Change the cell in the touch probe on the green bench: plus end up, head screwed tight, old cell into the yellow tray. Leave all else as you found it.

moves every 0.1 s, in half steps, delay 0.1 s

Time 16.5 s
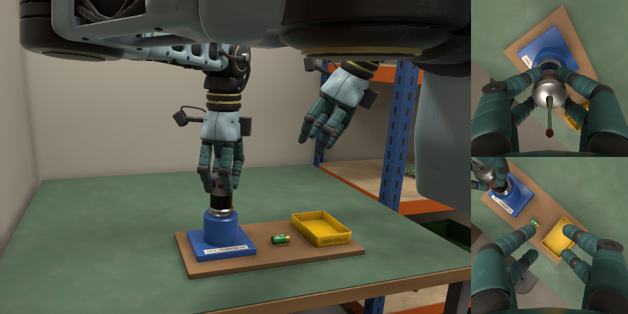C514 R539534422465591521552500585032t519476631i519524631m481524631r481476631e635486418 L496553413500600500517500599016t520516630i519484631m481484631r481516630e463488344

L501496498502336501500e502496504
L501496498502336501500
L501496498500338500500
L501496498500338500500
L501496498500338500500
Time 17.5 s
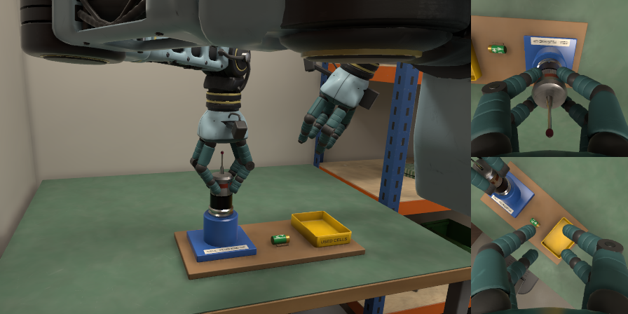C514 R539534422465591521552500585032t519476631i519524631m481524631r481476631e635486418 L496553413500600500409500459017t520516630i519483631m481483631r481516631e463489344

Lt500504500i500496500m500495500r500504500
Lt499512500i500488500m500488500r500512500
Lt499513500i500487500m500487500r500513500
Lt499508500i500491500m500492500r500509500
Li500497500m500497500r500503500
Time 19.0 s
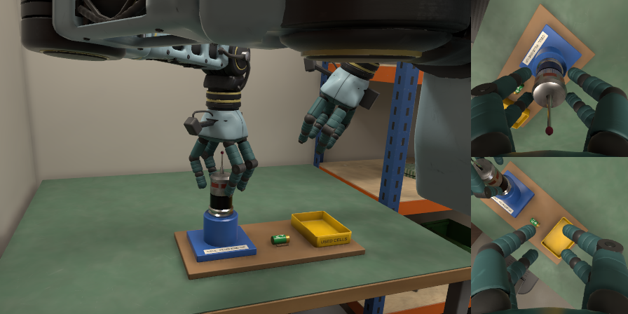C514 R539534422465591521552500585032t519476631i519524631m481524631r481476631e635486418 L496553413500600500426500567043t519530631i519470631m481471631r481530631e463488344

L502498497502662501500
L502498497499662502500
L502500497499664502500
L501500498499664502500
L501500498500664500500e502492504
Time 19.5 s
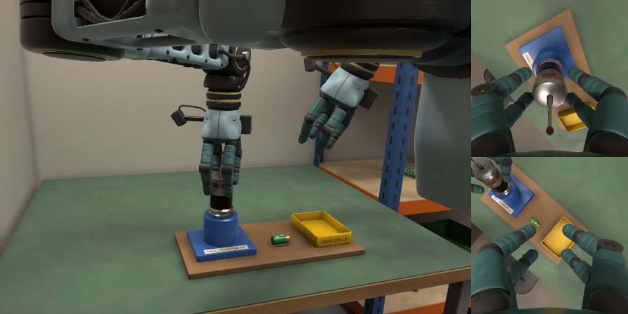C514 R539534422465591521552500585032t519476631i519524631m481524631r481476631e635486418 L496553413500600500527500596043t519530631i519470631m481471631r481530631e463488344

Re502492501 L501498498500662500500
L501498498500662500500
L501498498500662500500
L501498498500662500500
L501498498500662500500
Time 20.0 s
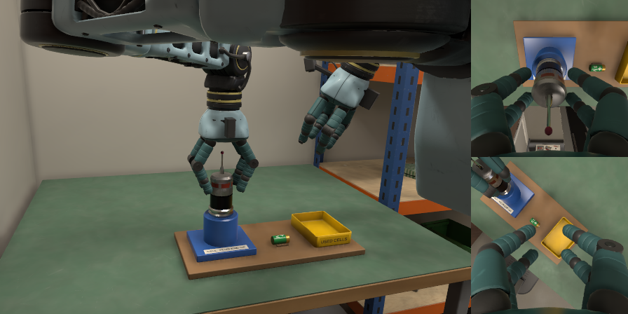C514 R540534422465591521552500585032t519476631i519524631m481524631r481476631e635485418 L496553413499600500598501518043t519530631i519470631m481471631r481530631e463487344

L499500497500662500500
L499500497500662500500
L501500498500654500500t500494500i500507500m500506500r500494500
L501498498500614500500t500488500i500513500m500512500r500488500
L501498498500558500500t500488500i500513500m500512500r500488500
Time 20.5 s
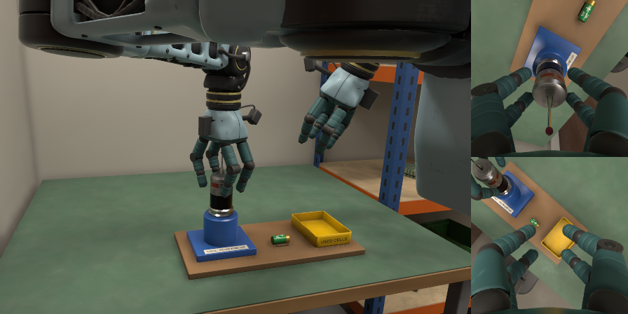C514 R539534422465591521552500585032t519476631i519524631m481524631r481476631e635485418 L496553413500600501561501421041t519528631i519471631m481471631r481529631e463487344

L501498498500478500500t500489500i500512500m500512500r500488500
L501498498500410500500t500498500i500506500m500505500r500495500
L501498498500366500500t500496498i500508497m500507498r500494498
L501500498500346500500t500487494i500520490m500520491r500481491e502496501
L501500498500340500500t500479490i500531482m500531483r500470483
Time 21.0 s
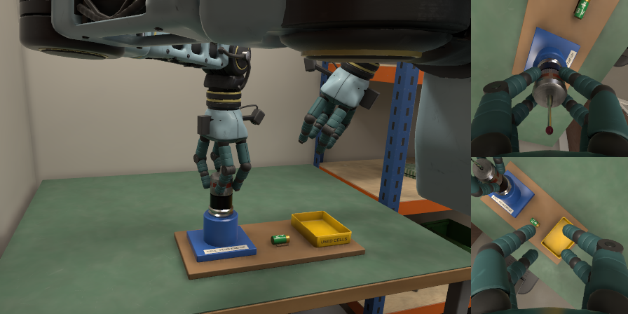C514 R539534422465591521552500585032t519476631i519524631m481524631r481476631e635485418 L496553413500600500570501428020t519518631i519482632m481482632r481519632e463488344

L502498497500338500500t499478489i500533480m500533481r500467481
L502496497500338500500t499479490i500532481
L501496498502338501500t499480491m500531482
L501496498502338501500i500532481
L501496498502336501500
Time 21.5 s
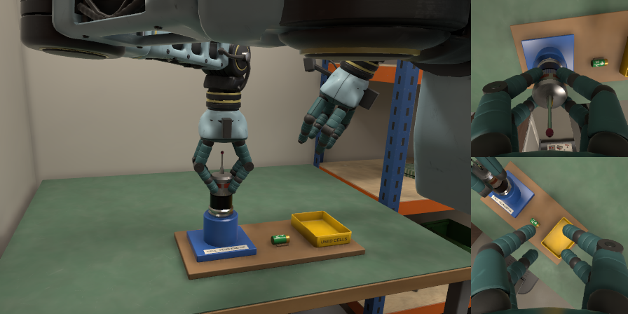C514 R539534422465591521552500585032t519476631i519524631m481524631r481476631e635485418 L496553413500600500596501529015t519516630i519484631m481484630r481517630e463487344

L501496498503336499500
L501496498503336499500e500500500
L501496498502338501500
L501496498500338500500
L501496498500338500500
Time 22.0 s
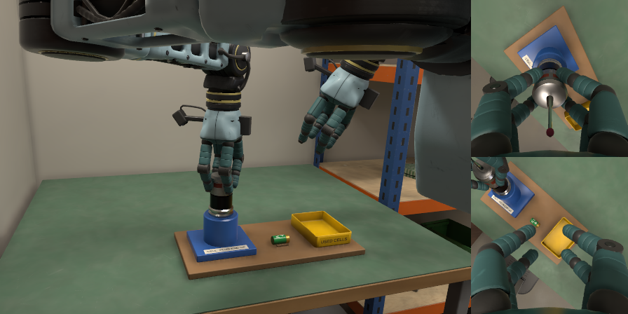C514 R539534422465591521552500585032t519476631i519524631m481524631r481476631e635485418 L496553413500600500516500599015t520516630i519484631m481484630r481517630e463488344

L501496498500336500500
L501496498502336501500e502496504
L501496498502336501500
L501496498502338501500
L501496498500338500500
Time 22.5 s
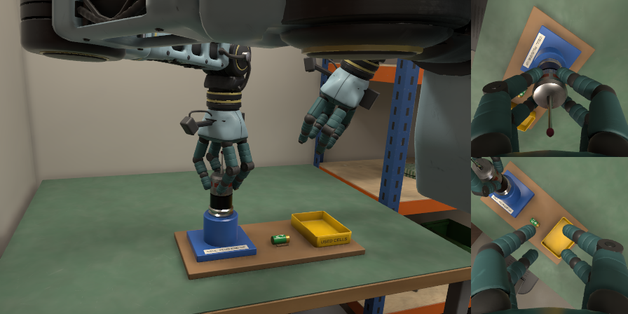C514 R539534422465591521552500585032t519476631i519524631m481524631r481476631e635485418 L496553413499600500419499558015t520516630i519484631m481484630r481517630e463488344

L501496498500338500500
L501496498501344498500t499485494i500525487m500524488r500475488
L501496498500386500500t500495498i500509497m500509497r500491497
L499496497500434500500t500501500i500499500m500499500r500501500
L501496498500472500500t500503500i500497500m500497500r500503500
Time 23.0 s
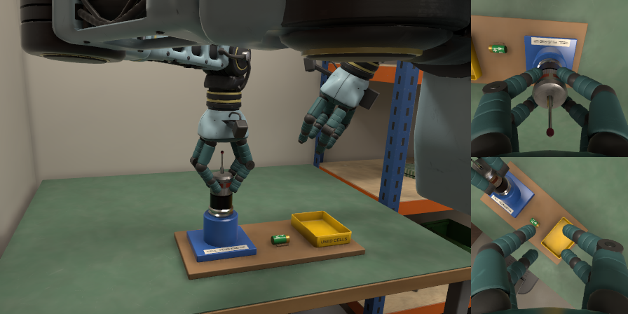C514 R539534422465591521552500585032t519476631i519524631m481524631r481476631e635485418 L496553413500600500409500458016t520516630i519484631m481484631r481517631e463489344

Lt500505500i500496500m500496500r500505500
Lt499512501i500487500m500488500r500511500
Lt499513501i500486500m500487500r500512500
Lt499508501i500490500m500492500r500508500
Lt499502500i500497500r500503500
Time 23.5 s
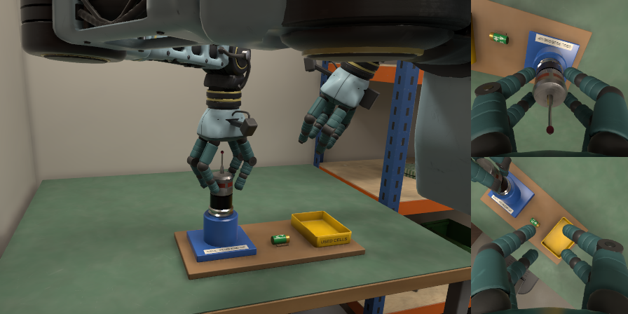C514 R539534422465591521552500585032t519476631i519524631m481524631r481476631e635485418 L496553413500600500415500447039t519528631i519473631m481473631r481527631e463489344

L499500497500508500500i500501500
L499500497500550500500t500499500
L499500497500598500500
L501498498500636500500
L501498498500652500500e502492504
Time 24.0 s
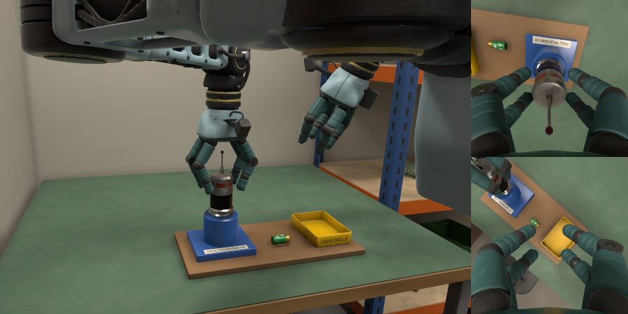C514 R539534422465591521552500585032t519476631i519524631m481524631r481476631e635485418 L496553413500600500406500466044t519530631i519470631m481470631r481530631e463489344

L501498498500658500500
L501498498502662501500
L502498497502662501500
L502498497499662502500
L502500497499662502500
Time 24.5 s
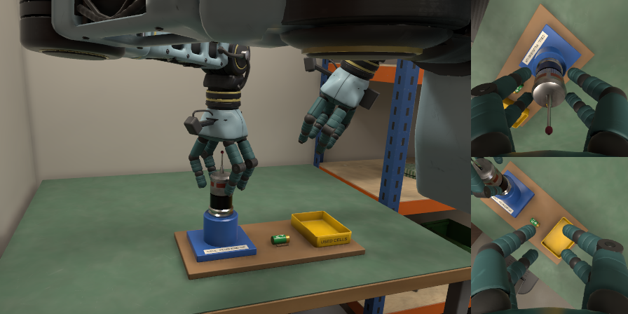C514 R539534422465591521552500585032t519476631i519524631m481524631r481476631e635485418 L496553413500600500425500566043t519529631i519470631m481470631r481530631e463488344

L501500498499664502500
L501500498500664500500
L501498498500662500500
L499498497500662500500
L499498497500662500500
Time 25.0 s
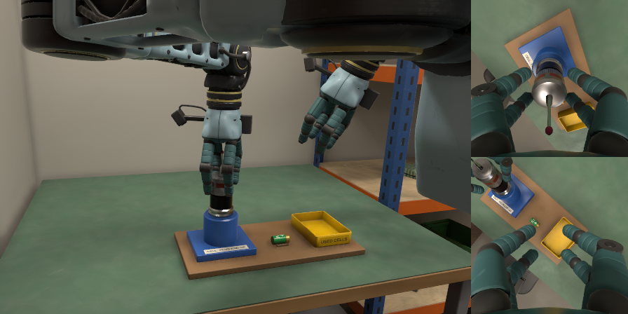C514 R539534422465591521552500585032t519476631i519524631m481524631r481476631e635485418 L496553413500600500526500596043t519529631i519470631m481470631r481530631e463488344

L499498497500662500500e500494500
L501498498500662500500
L501498498500664500500
L501498498500664500500
L501500498500664500500
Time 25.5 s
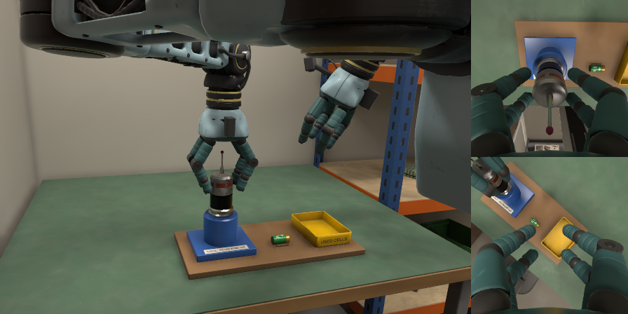C514 R539534422465591521552500585032t519476631i519524631m481524631r481476631e635485418 L496553413499600500598501520043t519529631i519470631m481470631r481530631e463487344

L501500498500662500500
L501500498500662500500
L501498498500654500500t500494500i500506500m500506500r500494500
L501498498500612500500t500488500i500512500m500512500r500488500
L501498498500556500500t500488500i500513500m500512500r500488500
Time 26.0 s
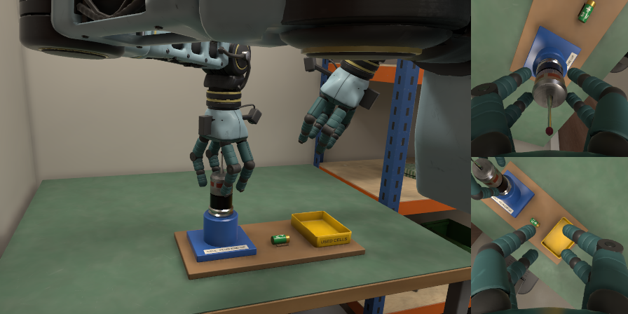C514 R539534422465591521552500585032t519476631i519524631m481524631r481476631e635485418 L496553413500600500561501421041t519528631i519471631m481471631r481529631e463488344

L501498498500478500500t500489500i500512500m500512500r500488500
L501498498500412500500t500497499i500505498m500504499r500496499e502492504
L501500498500366500500t500491496i500514494m500514494r500486494
L501500498500346500500t500484492i500524487m500524488r500476488
L501498498500340500500t500479489i500531482m500531482r500469482
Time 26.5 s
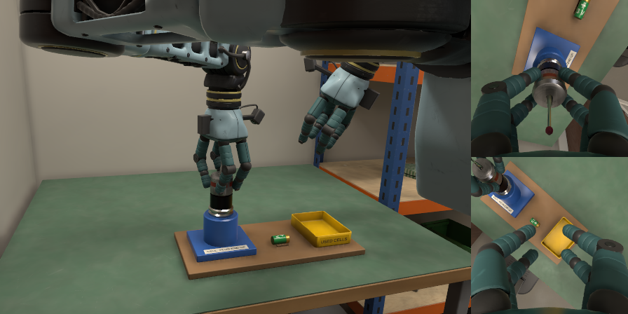C514 R539534422465591521552500585032t519476631i519524631m481524631r481476631e635485418 L496553413500600500570500429019t519518631i519482631m481482631r481518631e463487344

L501496498500338500500t500481490i500530483m500530483r500470483
L501496498502338501500t499482491m500529484r500471484
L501496498502336501500
L501496498502336501500t499483492
L501496498503336499500
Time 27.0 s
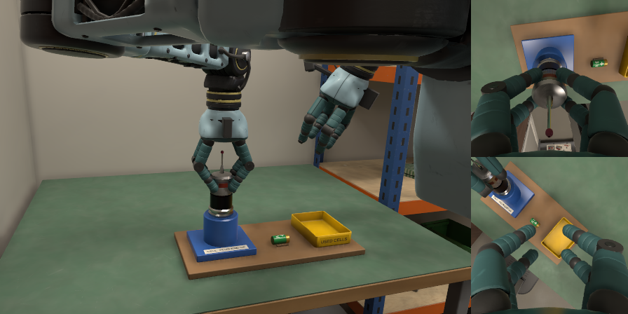C514 R539534422465591521552500585032t519476631i519524631m481524631r481476631e635485418 L496553413499600500595501530015t519515629i519484630m481484630r481517630e463487344

L501496498503338499500
L501496498501338498500
L501496498500338500500
L501496498500336500500e502496501
L501496498500336500500
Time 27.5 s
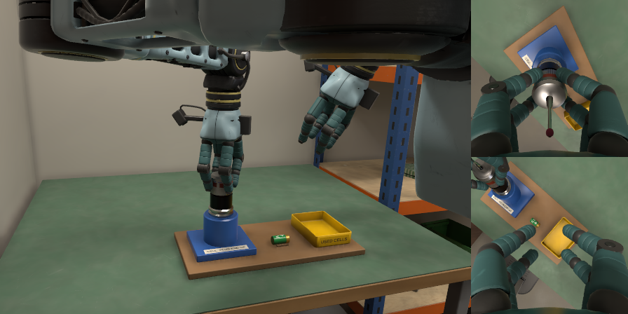C514 R539534422465591521552500585032t519476631i519524631m481524631r481476631e635485418 L496553413500600500516500599015t519515629i519484630m481484630r481517630e463488344

L501496498500338500500
L501496498500338500500
L501496498500338500500
L501496498502336501500
L501496498502336501500
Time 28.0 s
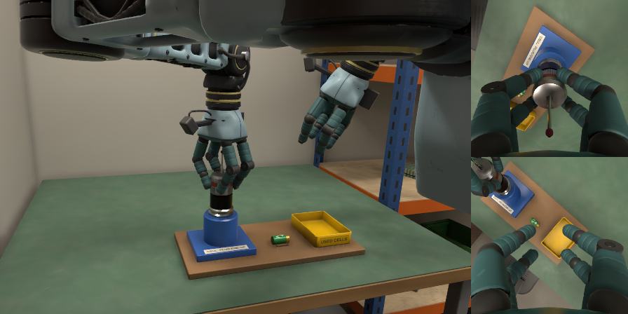C514 R539534422465591521552500585032t519476631i519524631m481524631r481476631e635485418 L496553413500600500418500558015t520515629i519484630m481484630r481517630e463488344

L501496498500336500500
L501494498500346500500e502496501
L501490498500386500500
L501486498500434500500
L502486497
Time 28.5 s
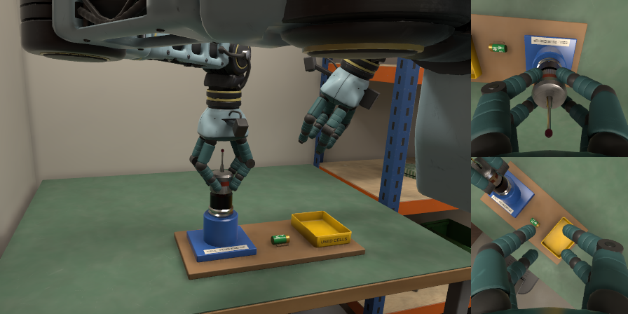C514 R539534422465591521552500585032t519476631i519524631m481524631r481476631e635485418 L496552413499600500409500458015t520515629i519484630m481484630r481517630e463488344

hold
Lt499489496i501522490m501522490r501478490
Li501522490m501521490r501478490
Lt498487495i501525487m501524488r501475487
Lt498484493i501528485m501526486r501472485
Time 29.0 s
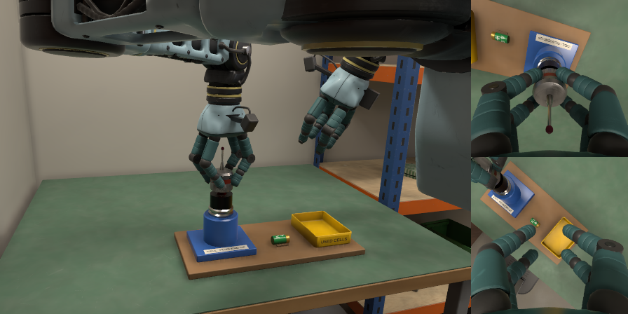C514 R539534422465591521552500585032t519476631i519524631m481524631r481476631e635485418 L496551413500600500415500447015t520515629i519484630m481484630r481517630e463487344

L501496498t498483492i501529484m501528485r501471484
L501490498i501529484m501528485r501471484
L501480498i501529484m501527485r501471484
L499466497
L496454495i501529484m501527485r501471484
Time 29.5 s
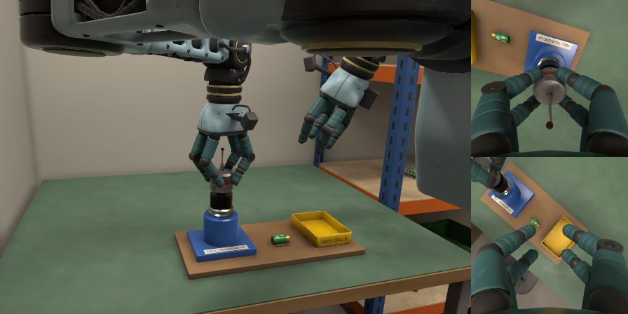C514 R539534422465591521552500585032t519476631i519524631m481524631r481476631e635485418 L496550413500600500415500447015t520515629i519484630m481485629r481516630e463487344

L480456490i501529484m501527485r501471484
Rt500501500i500498500m500498500r500502500 L458462484i501529484m501527485r501471484
R497500498t500505499i500493498m500493498r500507498 L426472475i501529484m501527485r501471484
R489502495t500501500i500499500m500499500r500501500 L401480467i501529484m501527485r501471484
R468504492t500505499i500492498m500492498r500508498 L379486460i501529484m501527485r501471484
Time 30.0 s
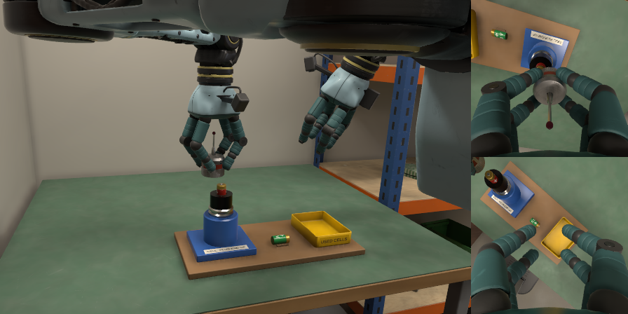C514 R539534422465591521552500585029t519477631i519522631m481522631r481478631e635485418 L490542411500600500415500447015t520515629i519484630m481485629r481516630e460484340

R442506487t500500501i500502500m500502500r500498500 L369488456i502529484m502527485r502471484
R413510484 L371488457i502529484m502527485r502471484
R390514481t500498500 L383488460i502529484m502527485r502471484
R374518478i500502501m500502501r500498501 L409490469i502529484m502527485r502471484
R367518476 L437492477i502529484m502527485r502471484
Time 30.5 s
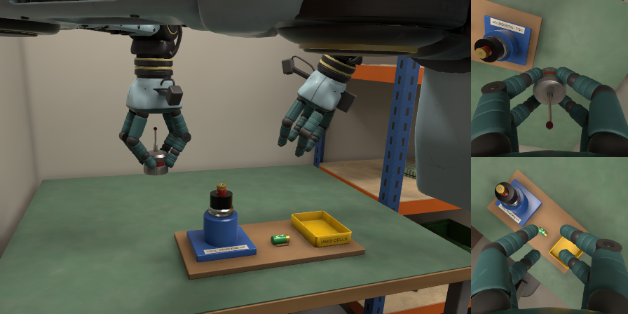C514 R527536420466592521552500585026t519479631i519521630m481521630r481479630e622485419 L466540404500600500415500447015t520515629i519484630m481485629r481516630e453484328

R367518476 L465494488i502529484m502527485r502471484
R369518475 Li502529484m502527485r502471484
R386524479 Li502529484m502527485r502471484
R407528482 Li502529484m502527485r502471484
R437530487 Li502529483m502527485r502471483
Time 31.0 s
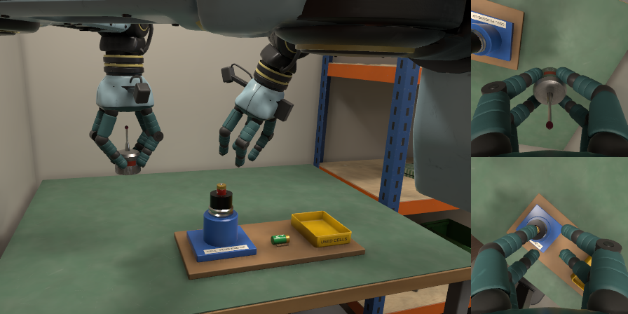C514 R501540416466592520552500585028t519478631i519522631m481522631r481478631e596488413 L457539401500600500415500447015t520515629i519484630m481485629r481516630e452484324

R463526491 L504498498i502529483m502527485r502471483
R484518495 Li502529484m502527485r502471484
Li502529484m502527485r502471484
Li502529484m502527485r502471484
Li502529484m502527485r502471484
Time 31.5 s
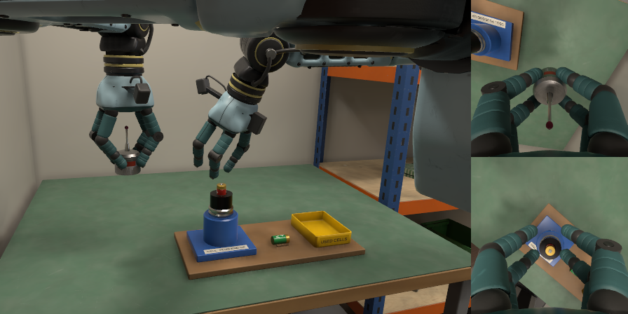C514 R492545415466592521552500585028t519478631i519522631m481522631r481478631e588490409 L457540401500600500415500447015t520515629i519484630m481485629r481516630e452484324

Li502529484m502527485r502471484
Li502529484m502527485r502471484
Li502529484m502527485r502471484
Li503529484m503527485r502471484
L504496500i503529484m503527485r503471484
R506498499 Li503529483m503527485r503471483
Lt497484493i503529483m503527485r503471483
L506496499i503529483m503527485r503471483
Li503529484m503527485r503471484
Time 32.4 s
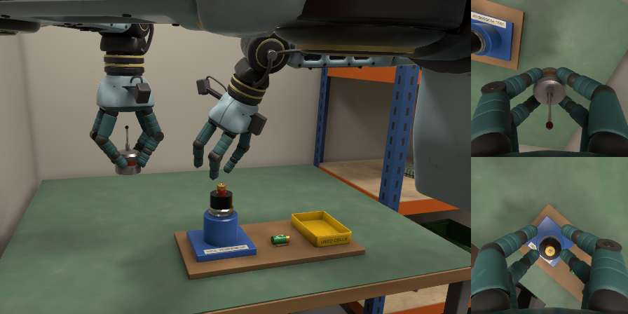C514 R492545415465591521552500585028t519478631i519522631m481522631r481478631e588490409 L457539401500600500415500447015t520515629i519484630m481484629r481516630e452484325

Li503529484m503528485r503471484
Li503529484m503528485r503471484
Li503529484m503528485r503471484
R503500499 Li503529484m503527485r503471484
R503504499 Li503529484m503527485r503471484
R503510499 Li503529484m503528485r503471484
R503518499 Li503529484m503528485r503471484
R503524499 Li503529484m503528485r503471484
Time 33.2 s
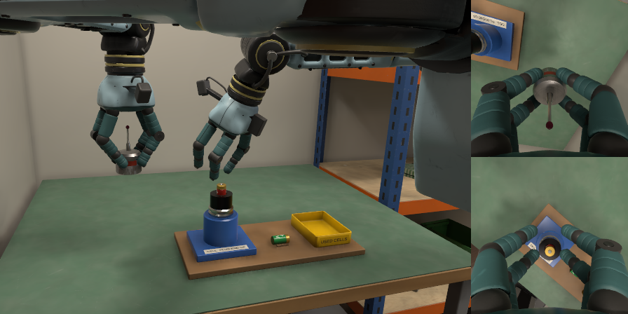C514 R492545415465591521552500586028t519478631i519522631m481522631r481478631e588490409 L458539401500600500415500447015t519515629i519484630m481484629r481516630e452483325

R504528498 Li503529483m503527485r503471483
R506528499 Li503529483m503527485r503471483
R506522499 Li503529484m503528485r503471484
R504514500t500504500i500495500m500495500r500505500 Li503529484m503528485r503471484
R503506499 Li503529483m503528485r503471483
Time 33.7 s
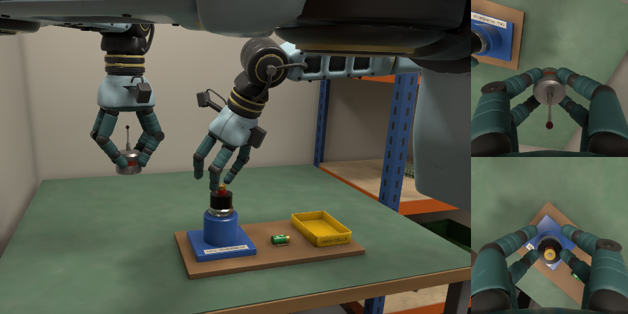C514 R493551415465591521552500585028t519478631i519522631m481522631r481478631e588493409 L458539401500600500415500447015t519515629i519484630m481484629r481516630e452483325

Rt500504500i500495500m500495500r500505500 Li503529483m503528485r503471483
Rt500504500i500495500m500495500r500505500 Li503529483m503528485r503471483
Rt500504500i500495500m500495500r500505500 Li503529483m503528485r503471483
Rt500504500i500495500m500495500r500505500 Li503529484m503528485r503471483
Rt500504501i500495500m500499500r500501500 Li503529484m503528485r503471483
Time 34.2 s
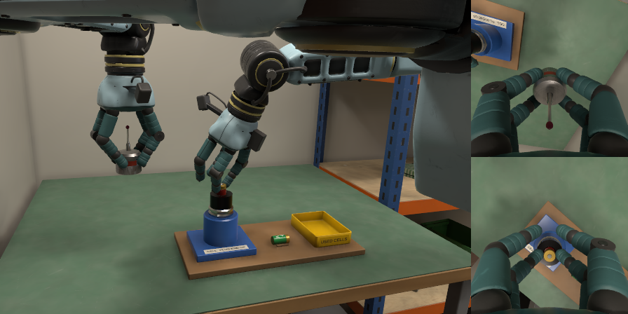C514 R493552415465591521552500585015t519484631i519515631m481515631r481484631e588493409 L458539401500600500415500447015t519515629i519484630m481484629r481516630e452483325

Rt500504500i500495499 Li503529484m503528485r503471483
Rt500505500i500495500r500500499 Li503529483m503528485r503471483
Rt500506500i500495500 Li503529483m503528485r503471483
Rt500505500i500496500 Li503529484m503528485r503471483
Rt500505500i500496500 Li503529484m503528485r503471483
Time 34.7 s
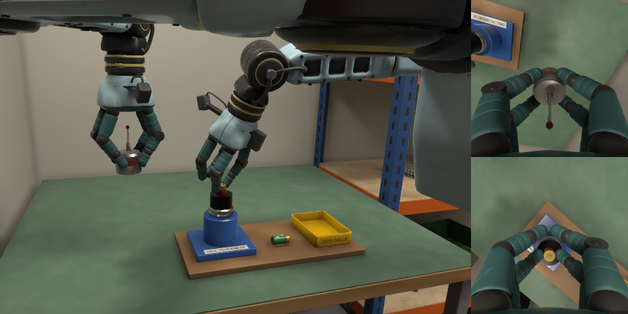C514 R493552415465591521552500585001t519491631i519508631m481515632r481484631e588493409 L458539401500600500415500447015t519515629i519484630m481484629r481516630e452483325

Rt500502499i500496498m500493498r500506498 Li503529484m504528485r503471483
R504494498t500504497i500491495m500488496r500511496 Li503529484m504528485r503471483
R504488498t500501498i500496497m500493497r500506498 Li504529484m504528485r503471483
R503476499i500497498m500494498 Li504529484m504528485r504471483
R503462499 Li504529484m504528485r504471483
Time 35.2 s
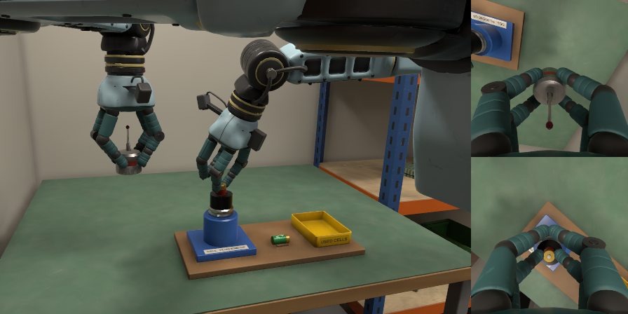C514 R493551415465591521552500585000t519493631i519506630m481514631r481485631e588493409 L458539401500600500415500447015t519515629i519484630m481484629r481516630e452483325

R507454500500498500500 Li504529484m504528485r504471483
R517458503500492500500 Li504529484m504528485r504471483
R537468509499482497500 Li504529484m504528485r504471483
R564482519499470497500 Li504529484m504528485r504471483
R594492530499454494500 Li504529484m504528485r504471483
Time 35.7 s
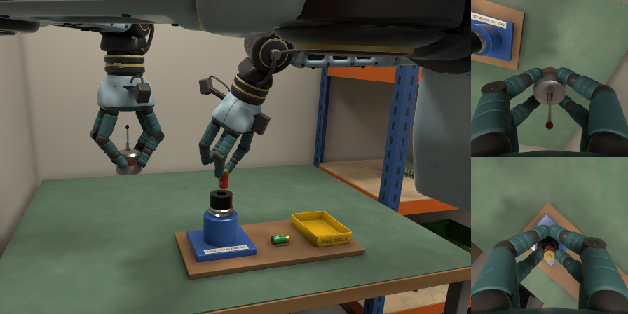C514 R494544415465591520549500587000t519493630i519506630m481514631r481485631e591490410 L458539401500600500415500447015t519515629i519484630m481484629r481516630e452483325

R622498538499442494500 Li504529484m504528485r504471483
R640508544498432496500 Li504529484m504528485r504471483
R650524546498426499500 Li504529484m504528485r504471483
R650546544497426501500 Li504529484m504528485r504471483
R643570542499430502500 Li504529483m504528485r504471483
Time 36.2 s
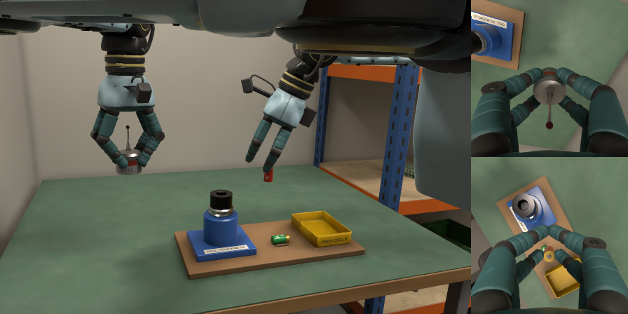C514 R516544422462592506513499599000t519493630i519506630m481514631r481485631e614491418 L458539401500600500415500447015t519515629i519484630m481484629r481516630e452483325

R626586536498440503500 Li504529483m504528485r504471483
R602592528498452503500 Li504529484m504528485r504471483
R571582518498466503500 Li504529484m504528485r504471483
R541562509 Li504529484m504528485r504471483
R520540503 Li504529483m504528485r504471483
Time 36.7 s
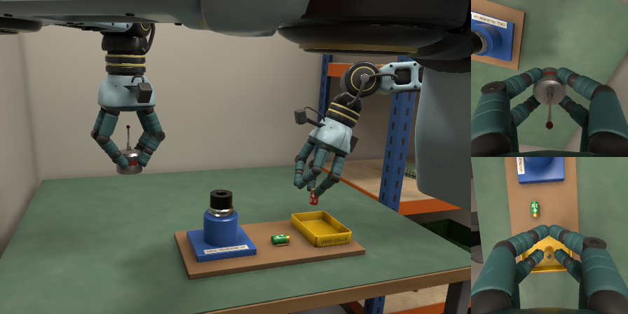C514 R539559429461591489474500597000t519493630i519506630m481514631r481485631e635498417 L458539401500600500415500447015t519515629i519484630m481484629r481516630e452484324

Li504529483m504528485r504470483
Li504529483m504528485r504470483
R503500499 Li504529484m504528485r504470483
Li504529484m504528485r504470483
Li504529483m504528485r504470483
Li504529483m504528485r504470483
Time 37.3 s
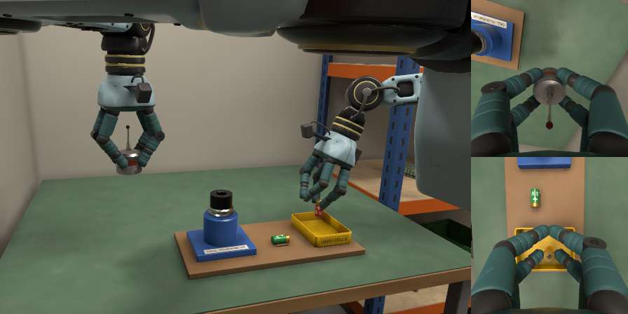C514 R542565429461591488470500596000t519493630i519506630m481514631r481485631e636500416 L458539401500600500415500447015t519515629i519484630m481484629r481516630e452484325

Li504529483m504528484r504470482
Li504529483m504528484r504470482
R501498498 Li504529484m504528485r504470483
Li504529484m504528485r504470483
Li504529483m504528484r504470482
Li504529483m504528484r504470482
R501500498 Li504529483m504528484r504470482
Li504529484m504528485r504470483
Li504529484m504528485r504470483
Li504529483m504528484r504470482
R501502498 Li504529483m505528484r504470482
R501508498 Li504529483m505528484r504470482
R501520498 Li505529483m505528484r504470482
R502532497 Li505529483m505528484r504470482
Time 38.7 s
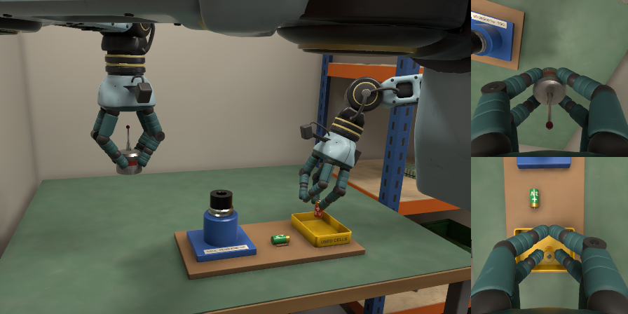C514 R541565430461591488470500596000t519493630i519506630m481514631r481485631e636501416 L458539401500600500415500447015t519515629i519484630m481484629r481516630e452484325

R502538497 Li505529483m505528484r504470482
R502538497 Li505529483m505528484r505470482
R504528498 Li505529483m505528484r505470482
R504518498 Li505529483m505528484r505470482
R504510498t500500499i500499500m500496499r500504499 Li505529483m505528484r505470482
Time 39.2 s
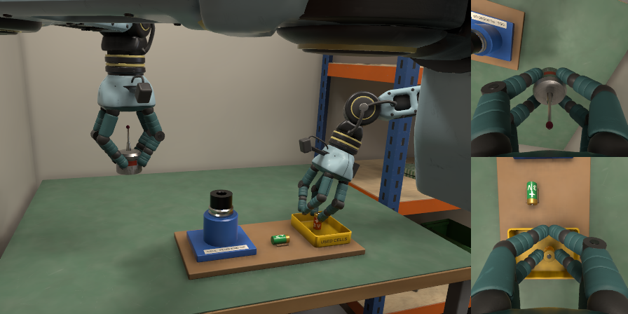C514 R541572429461591488470500596000t519493630i519506630m481514631r481485631e635503415 L458539401500600500415500447015t519515629i519484630m481484629r481516630e452484325

Rt500493500i500507500m500502499r500499499 Li505529483m505528484r505470482
Rt500486501i500515501m500507500r500494500 Li505529483m505528484r505470482
Rt500486501i500516501m500509500r500492500 Li505529483m505528484r505470482
Li505529483m505528484r505470482
Li505529483m505528484r505470482
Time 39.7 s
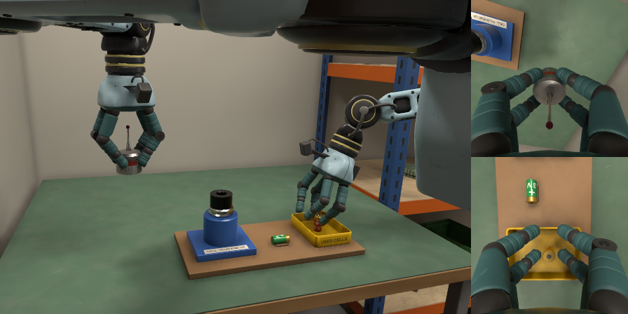C514 R542573429461591488470500596023t519479631i519519631m481520631r481479631e635504415 L458539401500600500415500447015t519515629i519484630m481484629r481516630e452484325

R501498498 Li505529483m505528484r505470482
Li505529483m505528484r505470482
Li505529483m505528484r505470482
R501494498 Li505529483m505528484r505470482
R501486498 Li505529483m505528484r505470482
R501474498 Li505529483m505528484r505470482
R499462494501500503500 Li505529483m505528484r505470482
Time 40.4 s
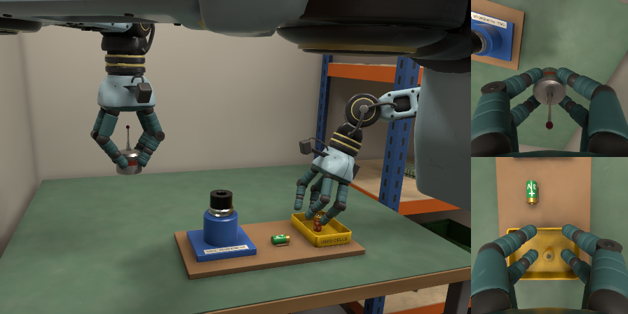C514 R541572429461591488470500596029t519477631i519523631m481523631r481477631e635504415 L458539401500600500415500447015t519515629i519484630m481484629r481516630e452484325

R490460489499500509500 Li505529483m505528484r505470482
R481468481496500518500 Li505529483m505528484r505470482
R466478472491500530500 Li505529483m505528484r505470482
R453488462487500539500 Li505529483m505528484r505470482
R444498453485498547500 Li505529483m505528484r505470482
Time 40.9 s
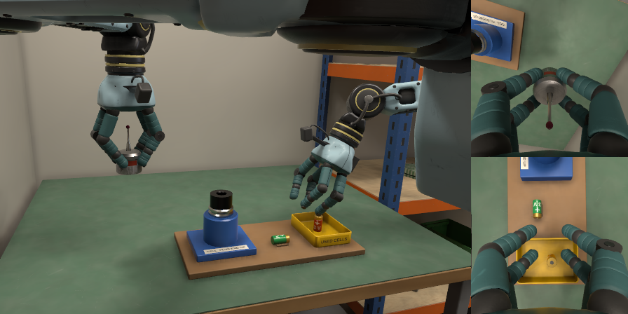C514 R537566426452586486471500596029t519477631i519523631m481523631r481477631e637503415 L458539401500600500415500447015t519515629i519484630m481484629r481516630e452484325

R442508452484498549500 Li505529483m505528484r505470482
R449520457487500544500 Li505529483m505528484r505470482
R462534467489500536500 Li505529483m505528484r505470482
R474536477494502525500 Li505529483m505528484r505470482
R487532487 Li505529483m505528484r505470482
